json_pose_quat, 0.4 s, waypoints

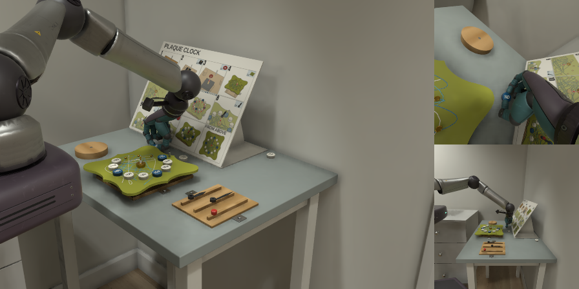R 624 210 7, 0 0 -100, 18 98 0, 9, tips 18 29 106, 18 63 108, 7 44 70, -10 40 62, -21 39 55. Base. Camera -263 -646 507, 75 55 -37, 59 -81 2
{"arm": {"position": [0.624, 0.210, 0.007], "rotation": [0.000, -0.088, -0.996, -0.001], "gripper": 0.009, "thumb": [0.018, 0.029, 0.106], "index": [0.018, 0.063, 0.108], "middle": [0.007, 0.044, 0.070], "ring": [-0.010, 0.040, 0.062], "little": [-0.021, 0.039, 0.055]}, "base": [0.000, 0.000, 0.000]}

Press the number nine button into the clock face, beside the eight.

{"arm": {"position": [0.572, 0.197, 0.057], "rotation": [0.000, -0.184, -0.983, 0.000], "gripper": 0.000, "thumb": [0.019, 0.042, 0.100], "index": [0.021, 0.048, 0.100], "middle": [0.007, 0.044, 0.066], "ring": [-0.009, 0.041, 0.057], "little": [-0.020, 0.041, 0.053]}}
